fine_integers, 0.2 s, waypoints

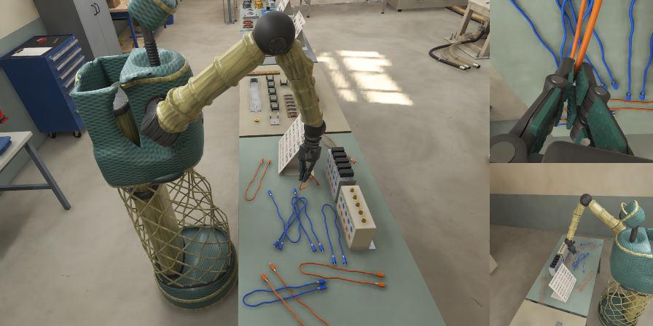R 621 -236 216, -15 -20 -97, 79 -61 0, 5. Base. Camera 307 -1196 1141, 4 76 -65, 99 -10 -5
62086,-23649,21591,26976,13282,-3484,531,0,0,0

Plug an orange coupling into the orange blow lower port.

60733,-25357,17907,26958,13281,-3434,24,1,1,-2
